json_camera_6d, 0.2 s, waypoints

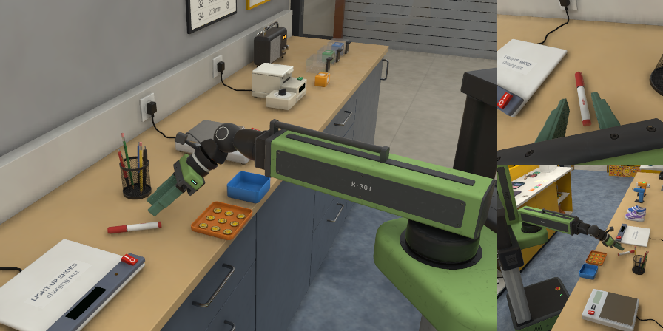R -239 100 1376, -74 65 15, -22 -44 87, 40. Camera 785, 0 -89 -46
{"arm": {"position": [-0.239, 0.100, 1.376], "rotation": [-0.635, -0.612, -0.471, -0.216, -0.444, 0.869], "gripper": 0.040}}

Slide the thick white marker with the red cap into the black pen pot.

{"arm": {"position": [-0.239, 0.103, 1.377], "rotation": [-0.637, -0.611, -0.471, -0.217, -0.444, 0.869], "gripper": 0.040}}
